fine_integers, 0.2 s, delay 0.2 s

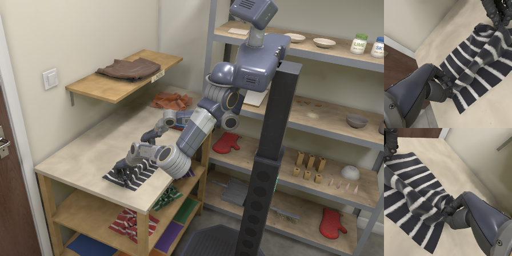R 492 18 845, -6 -1 -100, 98 21 -6, 0, tips 15 41 124, 22 50 126, 6 45 124, -13 47 122, -27 49 109. L 476 248 840, -6 2 -100, -97 25 6, 0, tips 15 -43 122, 21 -56 125, 5 -56 124, -12 -52 122, -28 -55 109. Base. Camera -208 1265 1837, 30 -81 -50, -92 -39 7
49178,1845,84466,-19557,-24124,696,0,1464,4148,12367,2215,5036,12571,627,4451,12354,-1276,4652,12196,-2726,4887,10938,47648,24768,84004,19066,-24554,-787,0,1547,-4282,12224,2115,-5589,12456,461,-5582,12403,-1235,-5238,12178,-2753,-5495,10925,0,0,0

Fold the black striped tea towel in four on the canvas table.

48706,1664,82740,-19732,-24338,87,0,2039,7676,10359,1797,2652,11339,543,3712,11929,-1276,4646,12197,-2717,4884,10939,46459,24975,82566,19204,-24754,-213,0,1547,-4597,12069,2084,-5251,12338,417,-5604,12427,-1236,-5317,12179,-2746,-5492,10926,15,2,-3
